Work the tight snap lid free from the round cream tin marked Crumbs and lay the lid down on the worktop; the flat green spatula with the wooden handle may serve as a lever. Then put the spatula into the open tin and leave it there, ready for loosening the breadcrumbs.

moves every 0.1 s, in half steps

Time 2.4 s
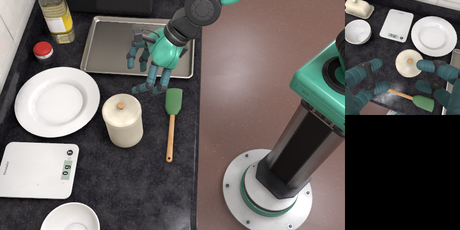C560 R480678377443580483471500596049t518463639i518528631m482528631r482472631e581583394

R420580503501480498500t500511490
R424582504501482498500t500509494
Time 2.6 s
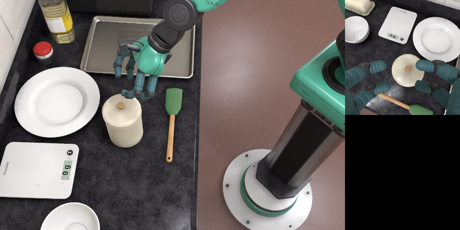C560 R472686378446581479464500593040t518471631i518527631m482527631r482473631e570590395

R432584504500482500500t500501503i500493498m500493498r500507498
R446578502499482502500t500494504i500499500m500499500r500501500
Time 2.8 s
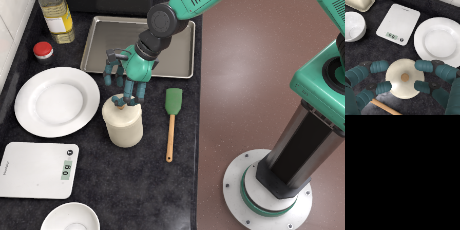C560 R466695378447581476458500591036t518472633i518524630m482524630r482476630e561596395

R468548502t500500499
R490516499500496500500t500509494i500496498m500496498r500504498
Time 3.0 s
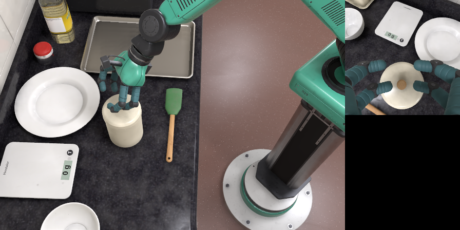C560 R463699378448581474456500590039t518470633i518525630m482525630r482475630e556601396

R501498498t500517491i500485493m500485493r500515493
Rt500502499i500502500m500502500r500498500
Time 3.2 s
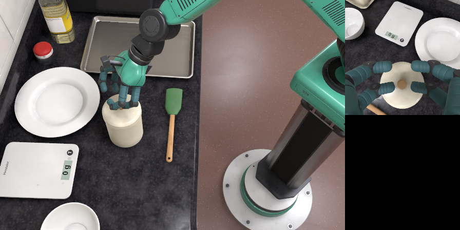C560 R463699378448581474455500589026t518478629i518520628m482520628r482480628e555602396

R498506499
R502528499i500510504m500510504r500490504
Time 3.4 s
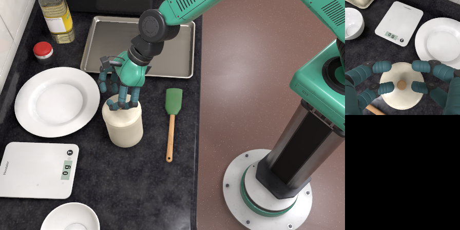C560 R463700378448581474455500590031t518476630i518523629m482523629r482477629e555602396

R507552498i500505502m500505502r500495502
R505556497
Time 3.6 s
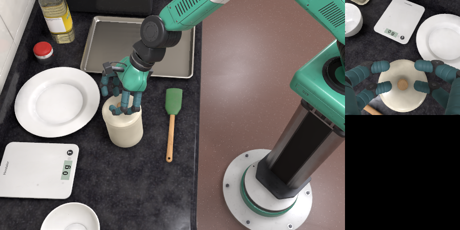C560 R464706378448581474455500590035t518474630i518525630m482525630r482475630e553604396

R501542498
R502522501
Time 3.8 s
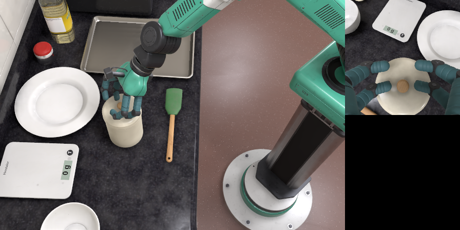C560 R464710378448581474455500590036t518474630i518526631m482526631r482474631e551606396

hold
hold
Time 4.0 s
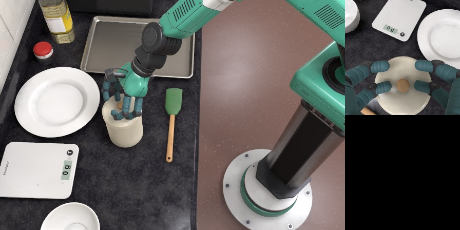C560 R464710378448581474455500590036t518474630i518526631m482526631r482474631e551606396

Rt500507500i500494500m500494500r500506500
Rt500503499i500498499m500498499r500502499
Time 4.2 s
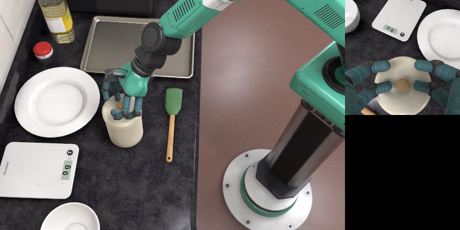C560 R464710378448581474455500590030t518477630i518524631m482524631r482476631e551606396

Rt500508498i500489496m500489496r500511496
Rt500507500i500495500m500495500r500505500
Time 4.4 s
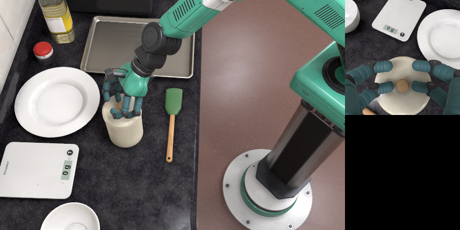C560 R464710378448581474455500590027t518479630i518522630m482522630r482478630e551606396

Rt500507501
Rt500500501i500498502m500498502r500502502
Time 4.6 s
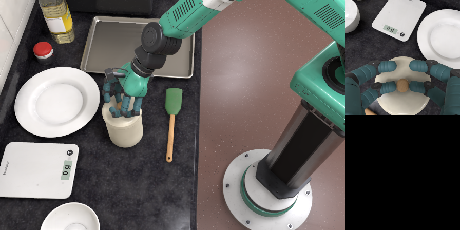C560 R464710378448581474455500590017t518485630i518518630m482518630r482482630e551606396

Rt500500501i500496501m500496501r500504501
Rt500499499i500496499m500496499r500504499
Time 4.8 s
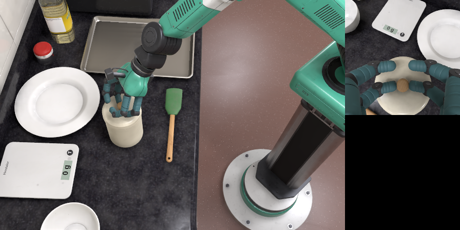C560 R464710378448581474455500590016t518484631i518516631m482517631r482483631e551606396

Rt500507496i500488493m500487493r500513493
Rt500512492i500481487m500479486r500521486
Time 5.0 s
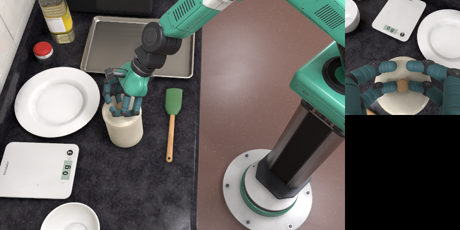C560 R464710378448581474455500590007t518487628i518510627m482515630r482485630e551606396

hold
Rt500505497i500493496m500483489r500517489
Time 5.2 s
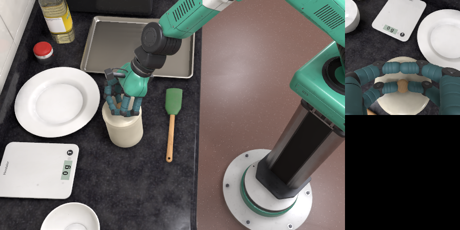C560 R464710378448581474455500590000t518491625i518504623m482515629r482485629e551606396

Rt500494505i500510508m500500502r500500502
hold
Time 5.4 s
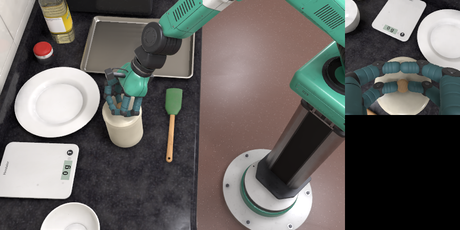C560 R464710378448581474455500590001t518489628i518507626m482516630r482484630e551606396

hold
Ri500505502m500498501r500502501
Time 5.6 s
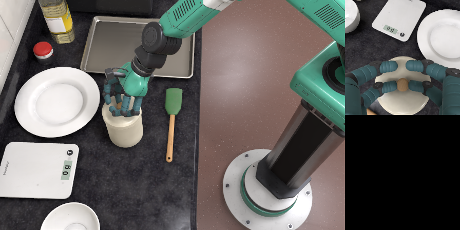C560 R464710378448581474455500590010t518486630i518513630m482516631r482484631e551606396

Rm500497500
Rr500503500
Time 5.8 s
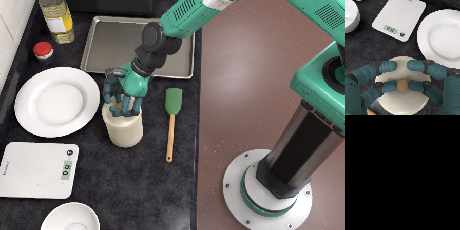C560 R464710378448581474455500590013t518485630i518514631m482516632r482484632e551606396

Rr500503499
Rm500496499r500504499
R499498498m500496498r500504498
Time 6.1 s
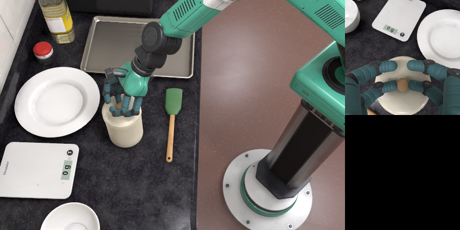C560 R464710378448581474455500590013t518485630i518514631m482516632r482484632e551606396

R499492498
R498484499r500504498
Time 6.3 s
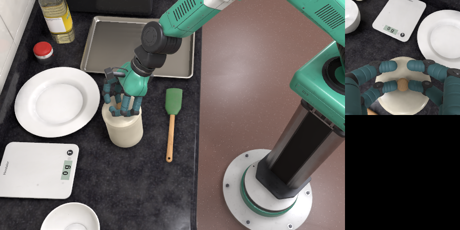C560 R464709378448581474455500590013t518485630i518514631m482516632r482484632e551606396

R500476500m500495497
R500464500r500505497
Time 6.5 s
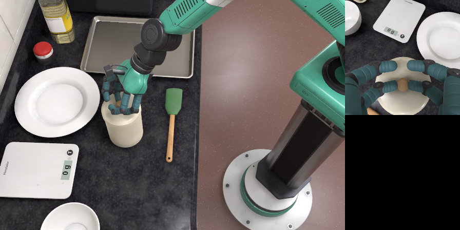C560 R464706378448581474455500590013t518485630i518514631m482516631r482484632e552605396

R500458500
R500468500
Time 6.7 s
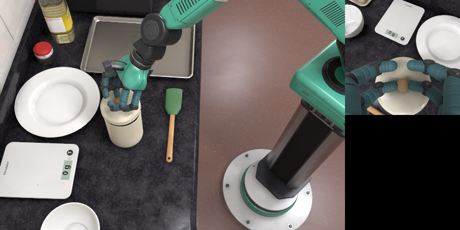C560 R464702378448581474455500590013t518485630i518514631m482516631r482485631e554603396

Rm500495497r500505497
hold
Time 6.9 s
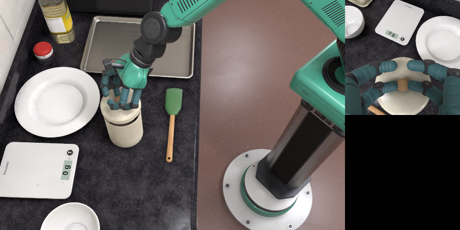C560 R464701378448581474455500590013t518485630i518514631m482515631r482485631e555602396

Rm500494497
Rr500506497
R504500495500498500500
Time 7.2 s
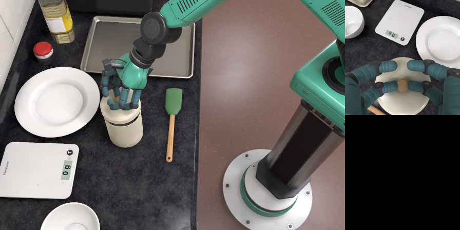C560 R464701378448581474455500590013t518485630i518514631m482515631r482485631e555602396

R512498464500488500500
R521496429500474500500
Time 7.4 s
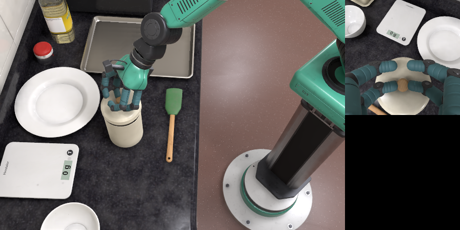C560 R465701375449581472453500588013t518485630i518514631m482515631r482485631e555602395

R528496406500466500500
R530500398500464500500m500493497r500507497
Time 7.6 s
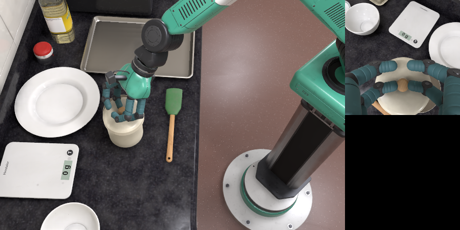C560 R467701366452581467443500582013t518485630i518514631m482515631r482485631e556602392

R530510396500464500500
R531522401500464500500
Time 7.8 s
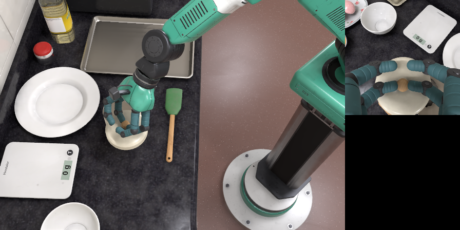C560 R471701355457581461433500574013t518485630i518514631m482515631r482485631e556602388

R530542407500462500500
R526560420500462500500r500507496
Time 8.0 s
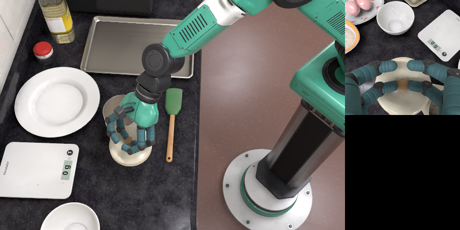C560 R474705345462581456423499564013t518485630i518514631m482515631r482485631e554605384

R519580437498462499500m500493497
R515592454498462499500r500508496
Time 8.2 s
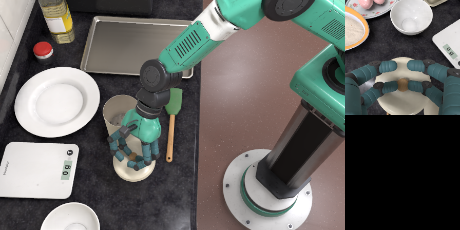C560 R477713337469581451415500553013t518485630i518514631m482515631r482485631e550610381

R512600470500464500500m500492496
R509600482500466500500
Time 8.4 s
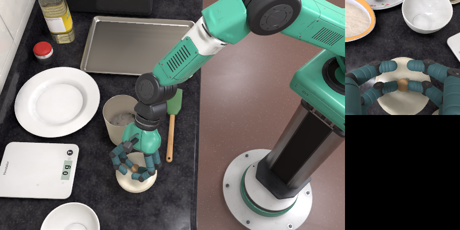C560 R478720334474581448410500544013t518485630i518514631m482515631r482485631e545617379

R507586489500474500500
R503568497498484499500
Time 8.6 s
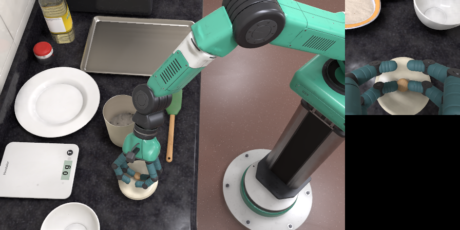C560 R479733332481582445405500532013t518485630i518514631m482515631r482485631e540625378

R500544500
R499530502500498500500t500494500i500506500m500498497r500501497
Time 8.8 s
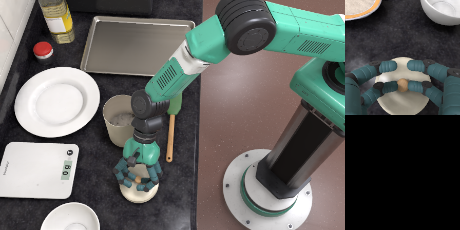C560 R479738332483581444404500529013t518485630i518514631m482515631r482485631e538630378

R500514500t500489500i500512500m500505497r500494497
Ri500511500m500508497r500492497
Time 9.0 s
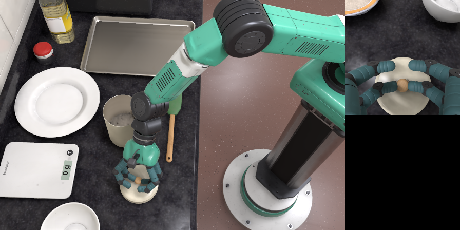C560 R479740332483581444404500529022t518480630i518519631m482516629r482484629e537631378

Rm500509499r500492499
Rm500507502r500493502
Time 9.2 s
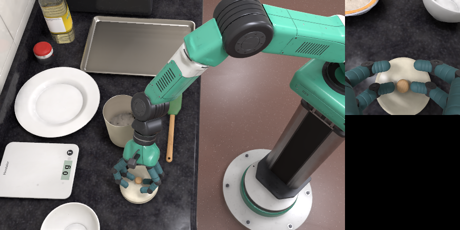C560 R479740332483581444404500529034t518475630i518525631m482521628r482478628e537631378

Rm500505503
hold
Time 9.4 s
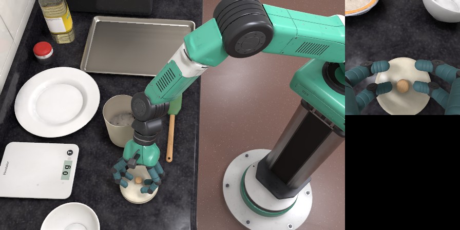C560 R479740332483581444404500529036t518474630i518526631m482525630r482475629e537631378

Rr500499501
hold
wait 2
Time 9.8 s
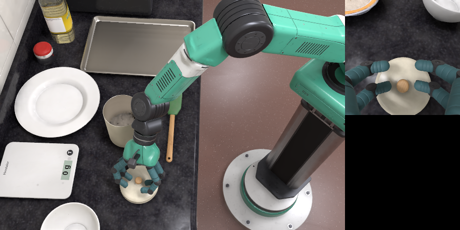C560 R479740332483581444404500529036t518474630i518526631m482526631r482474630e537631378

R518468509511496499500
R538440521520492495500
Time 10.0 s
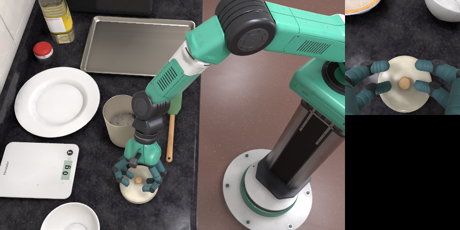C560 R481736333485584448404499527036t518474630i518526631m482526631r482474630e538629378

R560436539530490496500
R573464557535488493500
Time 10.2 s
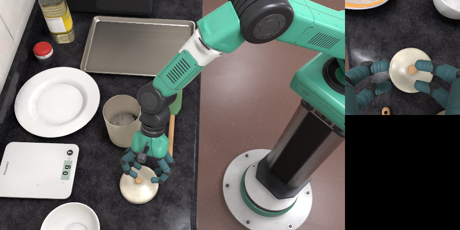C560 R488730338488589456403498524036t518474630i518526631m482526631r482474630e543620378

R572488571538486492500
R565502582539484492500
